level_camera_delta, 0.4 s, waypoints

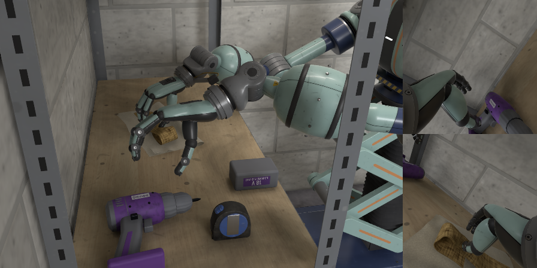R -125 499 993, -25 95 -18, -86 -31 -40, 27, tips 15 26 124, 21 68 125, 4 68 125, -13 68 122. L -76 395 638, -36 83 -42, 92 39 -2, 66, tips 14 -7 124, 21 -87 125, 4 -87 125, -12 -88 122. Camera 534, 0 47 88, 100 0 0

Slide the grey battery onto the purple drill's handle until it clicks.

R511451504497501497509t500496500i500504500m500505500r500505500 L500500500500500500499t500500500i500500500m500500500r500500500
